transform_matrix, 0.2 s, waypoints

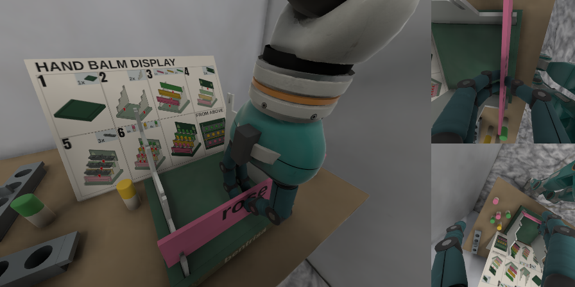R 268 -400 344, 1 1 -100, -54 84 0, 126, tips 0 -75 146, 12 74 147, -12 74 147. L 277 -148 112, 15 0 -99, -99 -3 -15, 0, tips 0 9 144, 12 -8 145, -12 -7 146. Base. Head -30 33. Camera 185 -44 293, 73 -42 -55, -50 -87 0
right matrix: -0.839 -0.545 0.010 0.268 -0.545 0.839 0.005 -0.400 -0.011 -0.001 -1.000 0.344; gripper: 0.126; thumb: 0.000 -0.075 0.146; index: 0.012 0.074 0.147; middle: -0.012 0.074 0.147
left matrix: 0.028 -0.988 0.151 0.277 -1.000 -0.029 -0.003 -0.148 0.007 -0.151 -0.988 0.112; gripper: 0.000; thumb: 0.000 0.009 0.144; index: 0.012 -0.008 0.145; middle: -0.012 -0.007 0.146
base: 0.000 0.000 0.000
head: -0.522 0.580

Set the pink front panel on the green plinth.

left matrix: 0.028 -0.988 0.150 0.278 -1.000 -0.028 -0.001 -0.148 0.005 -0.150 -0.989 0.107; thumb: 0.000 -0.012 0.132; index: 0.012 0.009 0.137; middle: -0.012 0.010 0.137
